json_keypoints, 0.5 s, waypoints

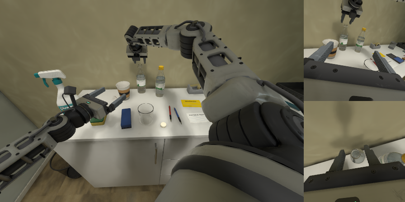R 632 -525 233, 43 -51 -74, -77 -64 0, 52. L 483 -229 194, 26 -96 0, -96 -26 -1, 110. Camera 99 -64 445, 54 -58 -61, -73 -68 0
{"right": {"points": [581.1, -463.2, 322.0, 660.2, -501.6, 232.6, 604.5, -548.0, 232.7]}, "left": {"points": [451.8, -113.1, 194.0, 420.8, -245.9, 193.7, 545.8, -211.9, 194.4]}}

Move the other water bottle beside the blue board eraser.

{"right": {"points": [580.8, -463.6, 305.4, 639.9, -518.8, 216.1, 624.5, -531.6, 216.1]}, "left": {"points": [452.0, -112.6, 194.6, 420.2, -245.2, 194.0, 545.4, -211.9, 194.6]}}
